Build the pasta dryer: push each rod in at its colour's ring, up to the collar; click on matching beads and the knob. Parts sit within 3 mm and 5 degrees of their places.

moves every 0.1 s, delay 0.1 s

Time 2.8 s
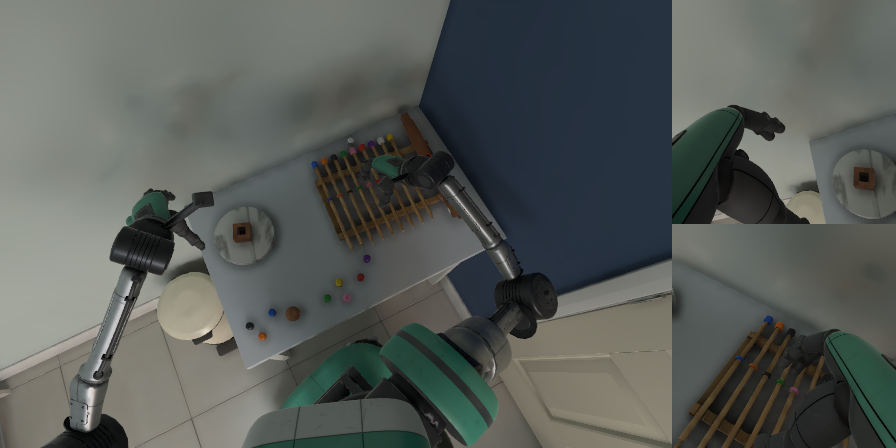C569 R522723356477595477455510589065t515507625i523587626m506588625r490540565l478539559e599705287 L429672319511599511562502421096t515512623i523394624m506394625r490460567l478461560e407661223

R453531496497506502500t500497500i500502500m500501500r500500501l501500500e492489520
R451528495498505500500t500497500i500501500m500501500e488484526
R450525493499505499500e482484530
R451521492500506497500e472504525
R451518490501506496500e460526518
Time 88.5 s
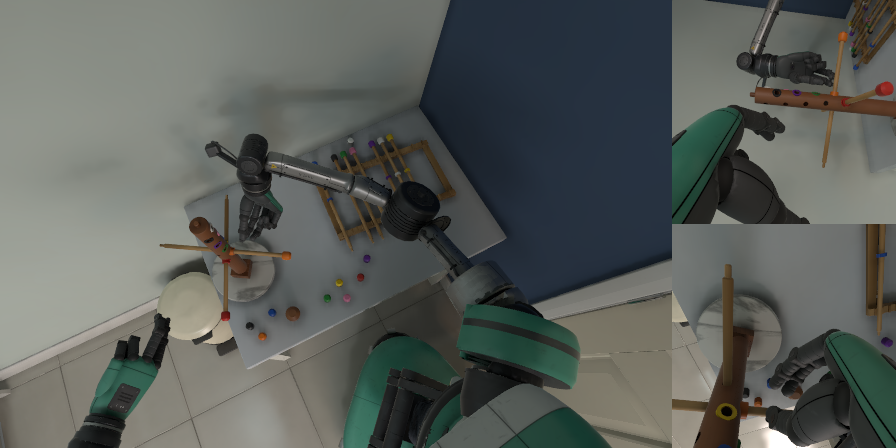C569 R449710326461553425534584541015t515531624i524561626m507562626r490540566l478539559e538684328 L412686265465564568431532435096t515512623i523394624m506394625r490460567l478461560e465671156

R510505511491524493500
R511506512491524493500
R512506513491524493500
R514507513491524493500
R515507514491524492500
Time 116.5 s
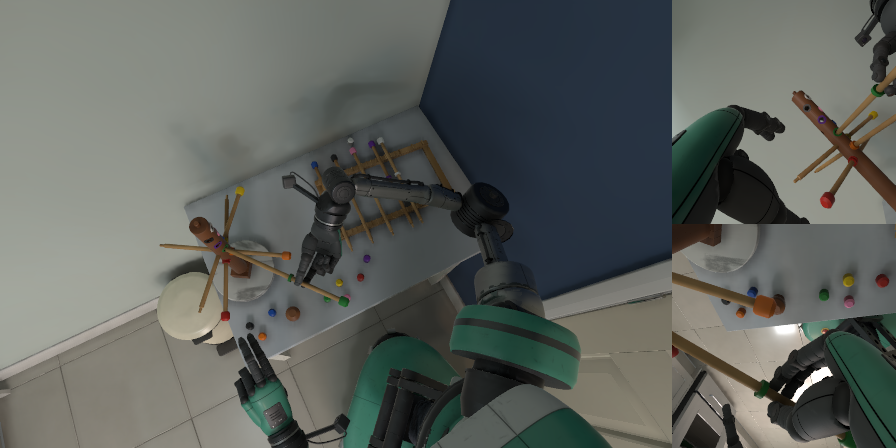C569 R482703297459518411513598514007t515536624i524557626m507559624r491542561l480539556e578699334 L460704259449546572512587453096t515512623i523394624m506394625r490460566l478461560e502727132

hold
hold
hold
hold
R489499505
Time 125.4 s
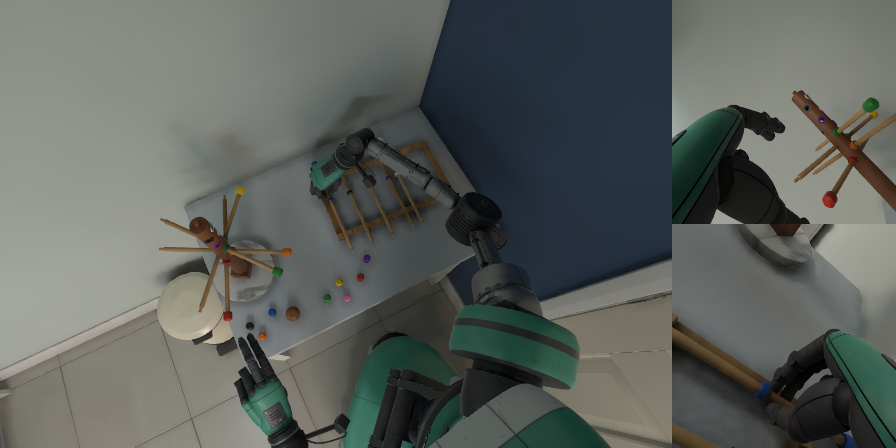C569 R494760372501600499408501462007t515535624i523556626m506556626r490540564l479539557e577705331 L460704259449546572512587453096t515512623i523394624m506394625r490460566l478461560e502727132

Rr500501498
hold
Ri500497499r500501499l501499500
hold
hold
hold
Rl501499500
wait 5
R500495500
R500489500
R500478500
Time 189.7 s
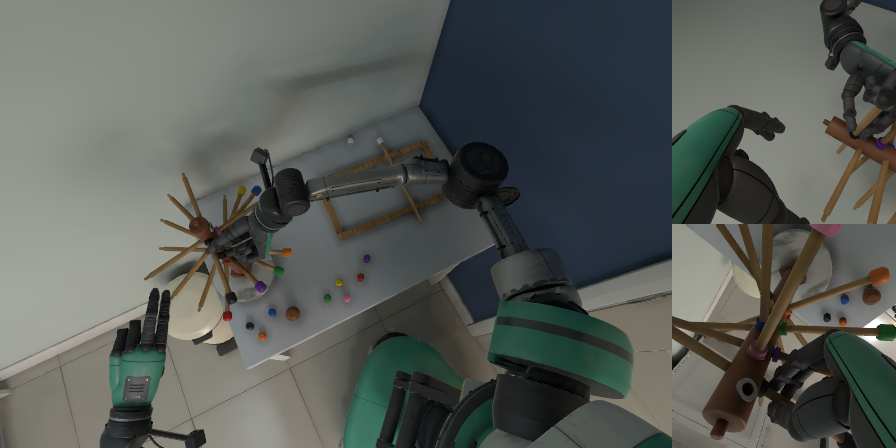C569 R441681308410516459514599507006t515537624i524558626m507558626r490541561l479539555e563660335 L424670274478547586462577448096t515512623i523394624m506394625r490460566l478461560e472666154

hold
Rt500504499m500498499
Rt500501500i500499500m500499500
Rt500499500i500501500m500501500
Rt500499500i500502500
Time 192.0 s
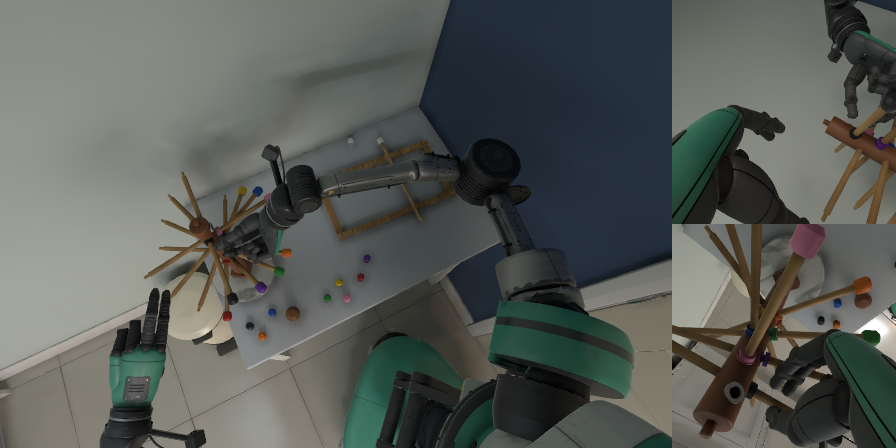C569 R447680309410516459514599507015t515532624i524562625m507562625r491540566l479539559e569658336 L424670274478547586462577449096t515512623i523394624m506394625r490460566l478461560e472666154

hold
hold
hold
Re500507499
Re497516497
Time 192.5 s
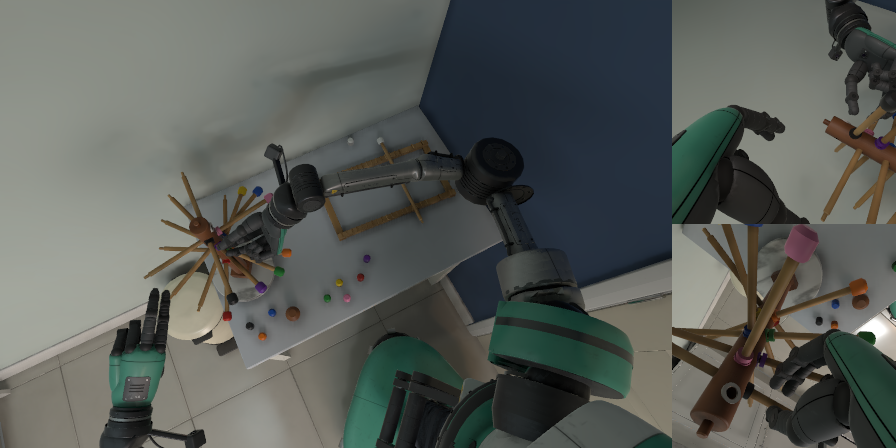C569 R448680309410516459514599507015t515532624i524561625m507562625r491540566l479539559e570658336 L424670274478547586462577448096t515512623i523394624m506394625r490460566l478461560e472666154

Re497520496
Re497522495
Re496523494
Re495525492
Re493526490
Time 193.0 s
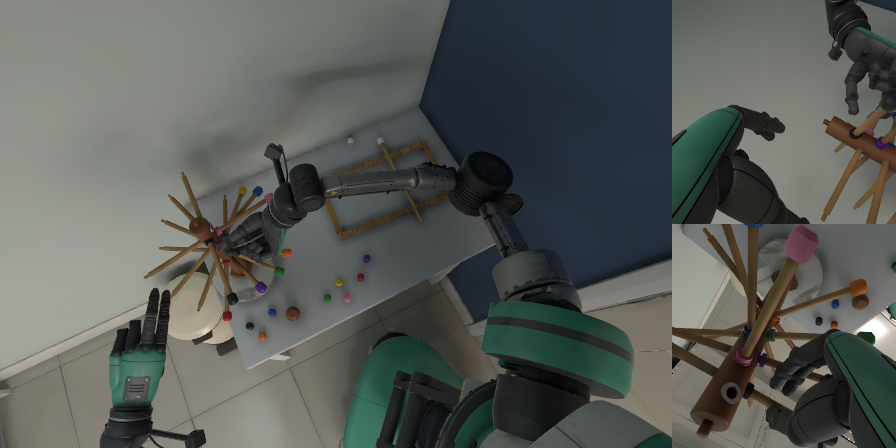C569 R448680309410516459514599507015t515532624i524561625m507562625r491540566l479539559e568668334 L424670274478547586462577448096t515512623i523394624m506394625r490460566l478461560e472666154

Re492528488
Re490529486
Re489529483
Re489526482
hold
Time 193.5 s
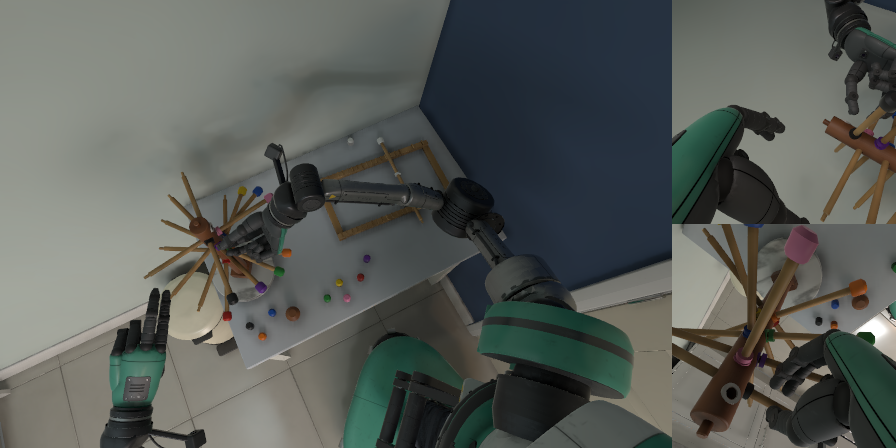C569 R448680309410516459514599507015t515532624i524561625m507562625r491540566l479539559e563683327 L424670274478547586462577448096t515512623i523394624m506394625r490460566l478461560e472666154

hold
hold
R516509513501500498500e517502504
R532519527503500496500e534501509
R540524533504500495500
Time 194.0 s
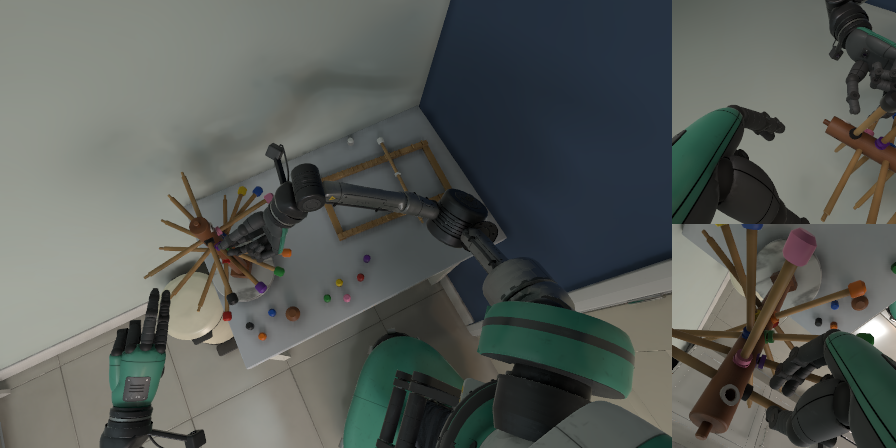C569 R450681311410517459515598508015t515532624i524561625m507562625r491540566l479539559e564687325 L424670274478547586462577449096t515512623i523394624m506394625r490460566l478461560e472665154

R540523533505500494500
R539522532505500492500
R537522532504500491500
R537522532504500490500e529488504
R537523532505500490500
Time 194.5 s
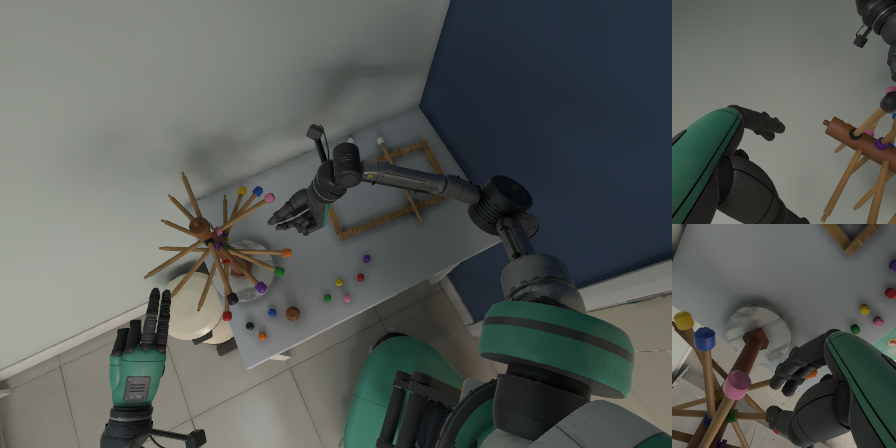C569 R471694329413531462527595516015t515532624i524561625m507562625r491540566l479539559e585682330 L424670274478547586462577449096t515512623i523394624m506394625r490460566l478461560e472666154

R538523533505501489500
R537523533505501488500
R537522533505500487500
R537522533505500487500e513490501
R536522532505501486500
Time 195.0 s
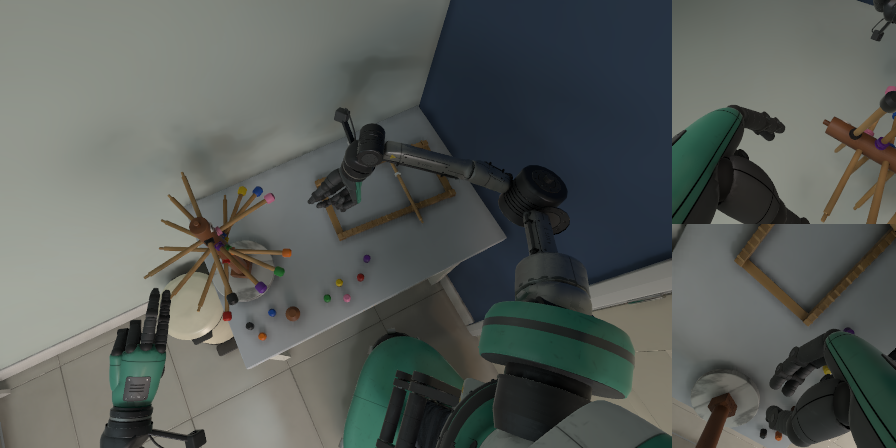C569 R489706345420549466544587523015t515532624i524561625m507562625r491540566l479539559e597674331 L424670274478547586462577449096t515512623i523394624m506394625r490460566l478461560e472666154

R536523532505501485500
R536522533506501485500
R537523533506501485500
R537523532506501485500
R536523532506501484500
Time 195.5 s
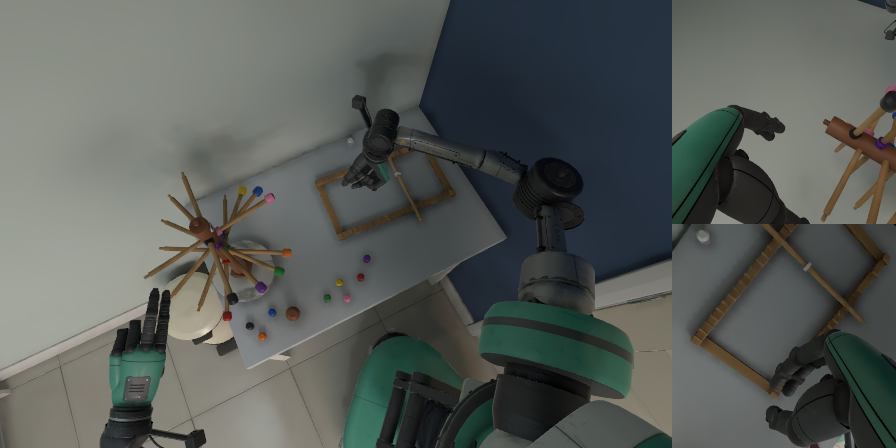C569 R510720364437573473566569530015t515532624i524561625m507562625r491540566l479539559e601669332 L424670274478547586462577449096t515512623i523394624m506394625r490460566l478461560e472666154

R535522532507501484500e495493503
R535522533507501484500
R536523532507501484500
R536523532508501484500
R535524531508502484500
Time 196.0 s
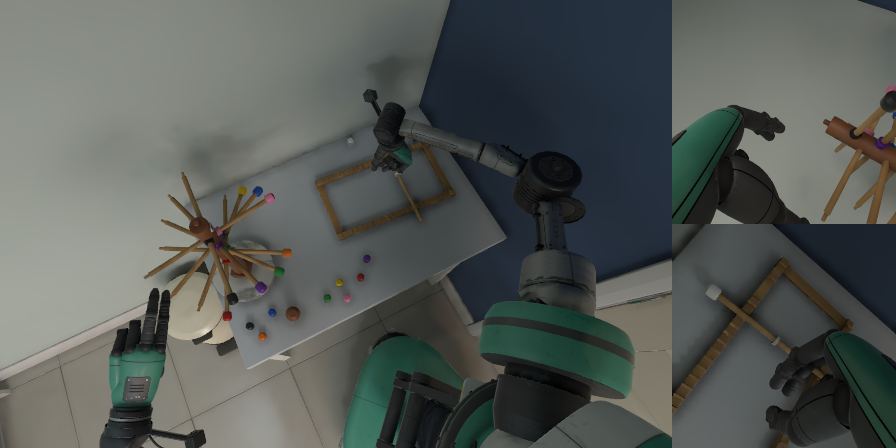C569 R531733382460590483583543535015t515532624i524561625m507562625r491540566l479539559e598666334 L424670274478547586462577448096t515512623i523394624m506394625r490460566l478461560e472665154

R533524529508502484500
R521525520506501488500
R509524510504500494500
R501516502502500498500
hold
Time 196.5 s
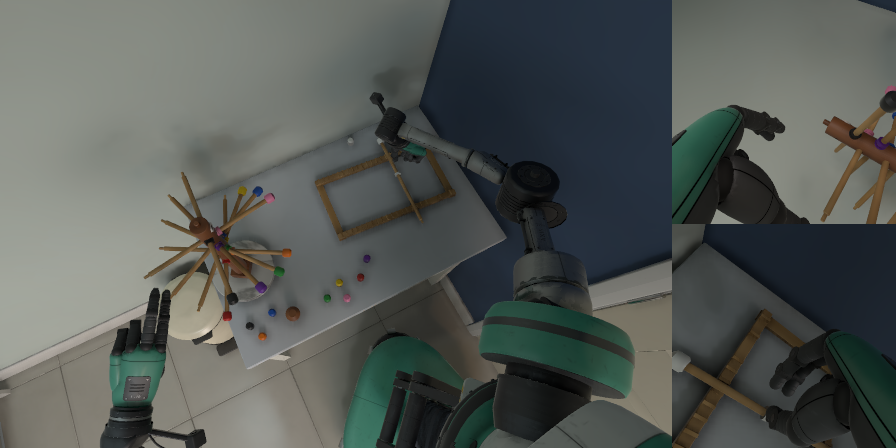C569 R545747395481598493591520537015t515532624i524561625m507562625r491540566l479539559e592674332 L424670274478547586462577448096t515512623i523394624m506394625r490460566l478461560e472665154

R499500499
hold
R500502500
R498512499
R495523498
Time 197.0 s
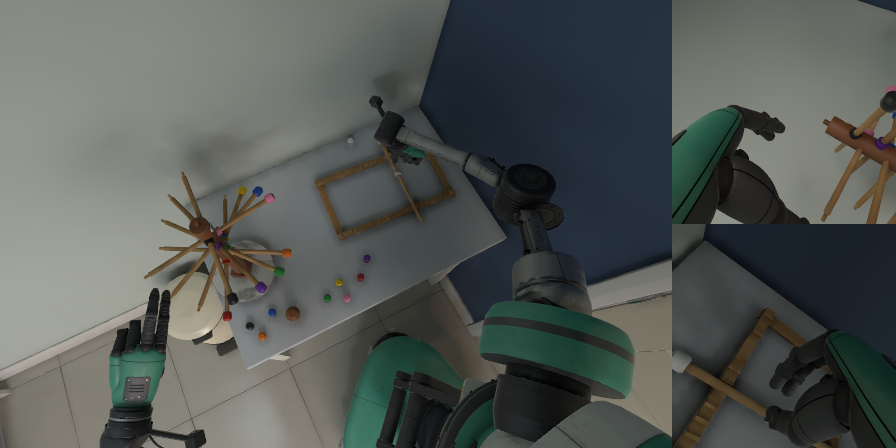C569 R545748395482598494591519537015t515532624i524561625m507562625r491540566l479539559e592675332 L424670274478547586462577448096t515512623i523394624m506394625r490460566l478461560e472665154

R494528498
R495524499501500500500
R497514499
R500505499
hold
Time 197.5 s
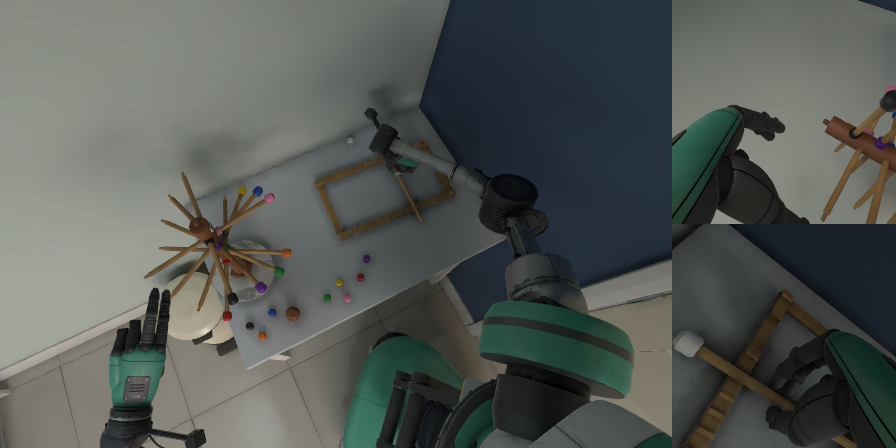C569 R543760394482598495591519537015t515532624i524561625m507562625r491540566l479539559e586682330 L424670274478547586462577448096t515512623i523394624m506394625r490460566l478461560e472665154

hold
Rt500503500i500497500m500498500
Rt500505500i500495500m500495500
Ri500495500
Rt500502500i500499500m499498500
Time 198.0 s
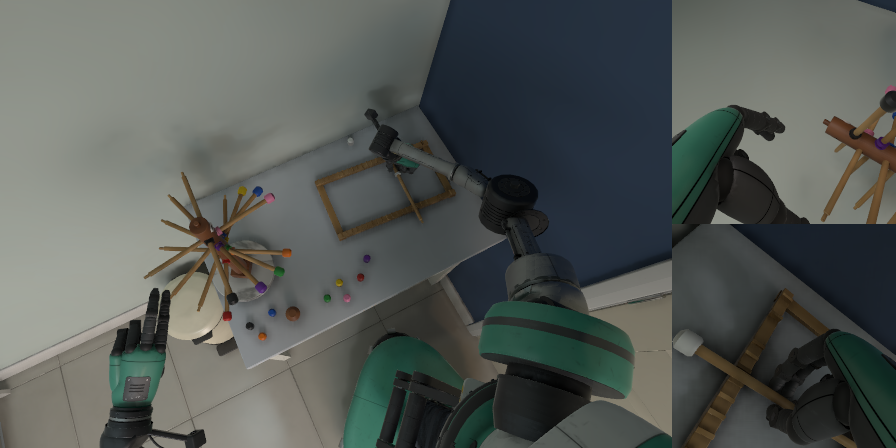C569 R543760394482598495591519537013t515533624i524560626m507561625r491540566l479539559e587682330 L424670274478547586462577448096t515512623i523394624m506394625r490460566l478461560e472665154

Rt501504499i499498499r500500499l500501499
Rr500500497l500501498
Rt501505499i500496499m500498499l500500498
Ri500496499r500500497l500500497
Rt500504499
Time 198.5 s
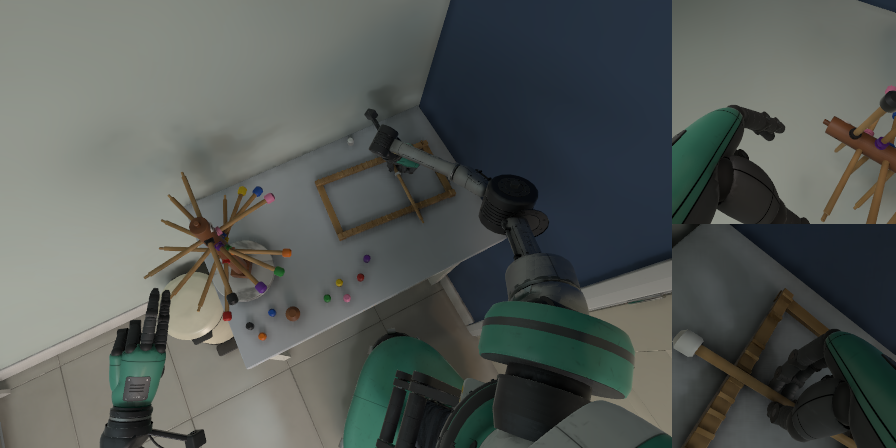C569 R543760394482598495591519537007t515536624i524558626m506559625r491540564l479539558e587682330 L424670274478547586462577448096t515512623i523394624m506394625r490460566l478461560e472665154

Rr499501498l500501498
hold
Rl501499500
Ri499498499l501499500
hold
Rl501499500
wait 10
R501495500
R501489500
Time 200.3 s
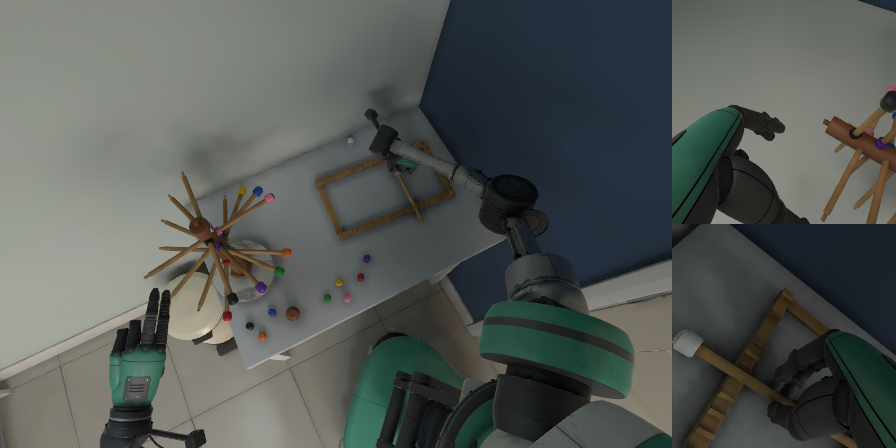C569 R543760394482598495591519537007t515536624i523558625m506558625r490541561l479538555e587682330 L424670274478547586462577448096t515512623i523394624m506394625r490460566l478461560e472665154

R500478500e507493503
R500471500
R500478500
hold
R500499500
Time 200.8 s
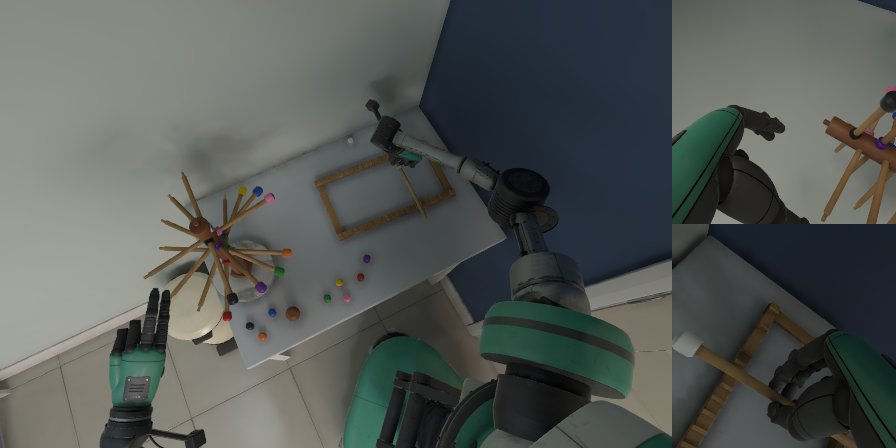C569 R543750394482598495591519537007t515536624i523558625m506558625r490541561l479538555e590677331 L424670274478547586462577449096t515512623i523394624m506394625r490460566l478461560e472665154

hold
hold
Re499493504
Re499487506
R500499500e498483507
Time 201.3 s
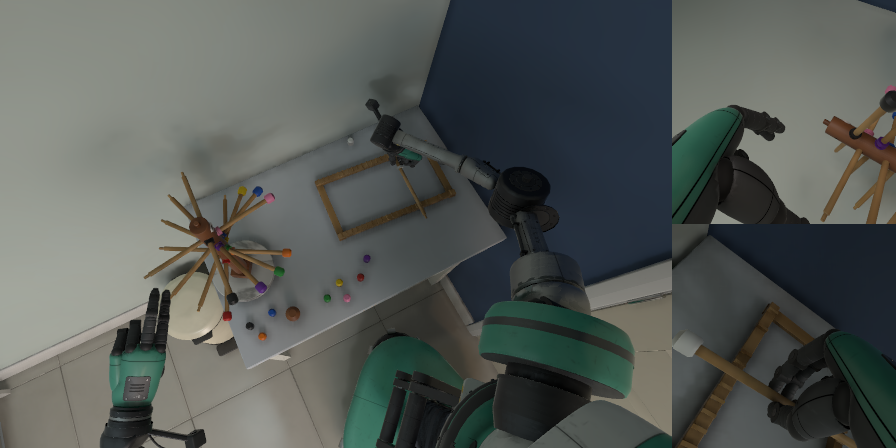C569 R543750394482598495591519537007t515536624i523558625m506558625r490541561l479538555e590676332 L424670274478547586462577449096t515512623i523394624m506394625r490460566l478461560e472666154

Re497484506
Re497485505
Re497487504
Re496489504
Re497490503
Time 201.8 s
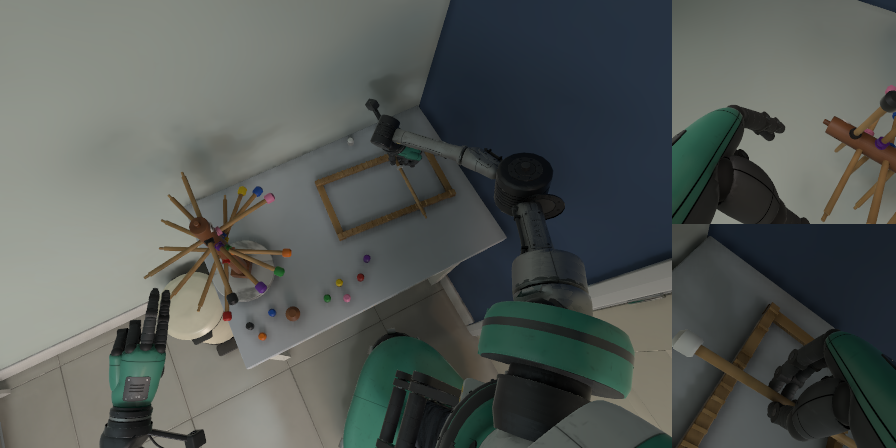C569 R543750394482598495591519537007t515536624i523558625m506558625r490541561l479538555e589668335 L424670274478547586462577448096t515512623i523394624m506394625r490460566l478461560e472665154

R500499500e496491503
Re496491503
Re497491502
Re497492502
hold
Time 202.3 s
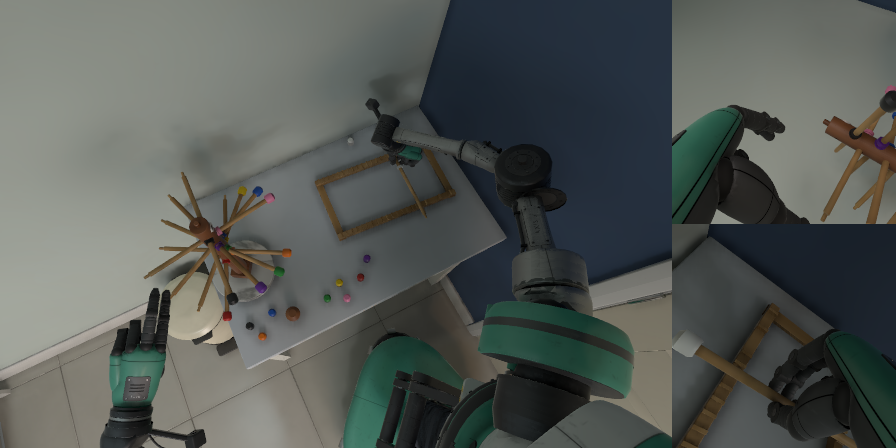C569 R543750394482598495591519537007t515536624i523558625m506558625r490541561l479538555e587663336 L424670274478547586462577449096t515512623i523394624m506394625r490460566l478461560e472666154

Re495493502
hold
R500498501e495491502
Re494491502
hold
